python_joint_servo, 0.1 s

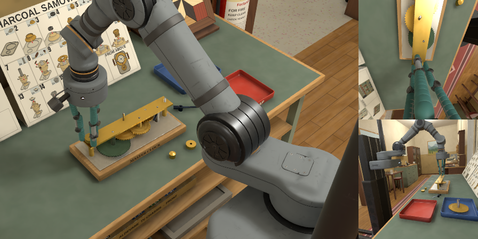R joints -20 13 45 97 -11 44 39, 604 96 99, 0 0 -100, -70 -72 0, 26. Torso joints 781. Base. Camera -181 618 1017, 50 -54 -67, -70 -71 5
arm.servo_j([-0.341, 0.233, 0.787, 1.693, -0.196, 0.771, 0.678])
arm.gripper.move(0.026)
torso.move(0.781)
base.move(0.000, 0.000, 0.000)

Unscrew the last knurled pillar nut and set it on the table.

arm.servo_j([-0.267, 0.130, 0.785, 1.698, -0.197, 0.768, 0.193])
arm.gripper.move(0.020)
